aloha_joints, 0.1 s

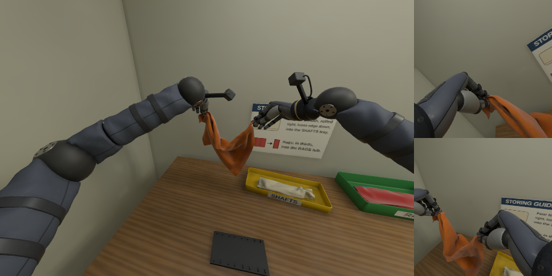R joints 100 56 -70 99 77 -54 69, 628 -181 1236, 31 63 -71, 95 -17 26, 0, tips 13 44 124, 22 52 126, 4 49 125, -12 47 122, -28 49 109. L joints 102 15 -71 79 37 -74 58, 710 11 1257, 57 -5 -82, -82 6 -57, 0, tips 15 -38 125, 22 -51 126, 4 -52 127, -13 -47 122, -28 -48 109. Torso joints 656. Base. Head 0 25. Camera 143 0 1400, 91 0 -42, 0 -100 0
[1.786, 0.267, -1.246, 1.371, 0.639, -1.291, 1.018, 0.00, 0.015, -0.038, 0.125, 0.022, -0.051, 0.126, 0.004, -0.052, 0.127, -0.013, -0.047, 0.122, -0.028, -0.048, 0.109, 1.740, 0.972, -1.225, 1.736, 1.349, -0.951, 1.207, 0.00, 0.013, 0.044, 0.124, 0.022, 0.052, 0.126, 0.004, 0.049, 0.125, -0.012, 0.047, 0.122, -0.028, 0.049, 0.109, 0.656, 0.000, 0.000, 0.000, 0.000, 0.436]

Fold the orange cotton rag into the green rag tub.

[1.785, 0.269, -1.246, 1.371, 0.639, -1.290, 1.018, 0.00, 0.017, -0.059, 0.117, 0.020, -0.038, 0.121, 0.004, -0.045, 0.123, -0.013, -0.048, 0.122, -0.028, -0.048, 0.109, 1.740, 0.972, -1.225, 1.735, 1.350, -0.951, 1.207, 0.00, 0.017, 0.058, 0.118, 0.020, 0.041, 0.122, 0.004, 0.045, 0.123, -0.012, 0.047, 0.122, -0.027, 0.049, 0.109, 0.656, 0.000, 0.000, 0.000, 0.000, 0.438]
